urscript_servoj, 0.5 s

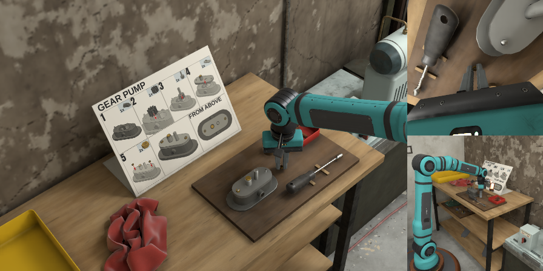R joints 10 4 106 0 70 49, 668 -107 37, -1 0 -100, 86 51 -1, 9. Camera 241 895 1190, 42 -60 -69, -85 -52 -7
servoj([0.1746, 0.0672, 1.8563, -0.0011, 1.2208, 0.8639])
rq_move(234)

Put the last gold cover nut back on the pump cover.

servoj([0.1100, 0.0513, 1.7691, 0.0015, 1.3195, -0.0416])
rq_move(254)
